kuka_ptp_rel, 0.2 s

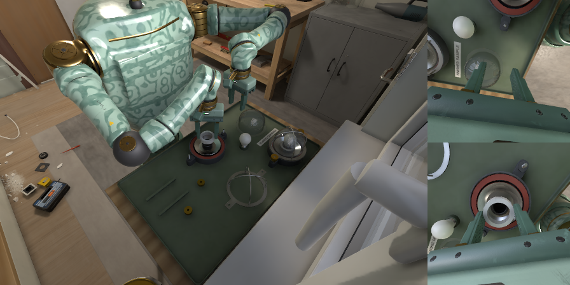R joints 76 7 -78 111 126 -147 -156, 370 6 93, 10 -10 -99, -74 -67 0, 53. L joints 102 46 -92 130 127 -108 28, 370 163 147, 0 0 -100, -100 1 0, 45. Torso joints 306. Base. Camera 758 -354 649, -47 47 -75, 71 70 0

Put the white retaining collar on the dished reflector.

R: PTP_REL {A1 0.16, A2 -0.12, A3 -0.07, A4 -0.15, A5 0.23, A6 -0.03, A7 -0.11}
R: GRIP(46.7)
L: PTP_REL {A1 0.03, A2 0.01, A3 0.00, A4 0.07, A5 0.01, A6 0.00, A7 0.06}
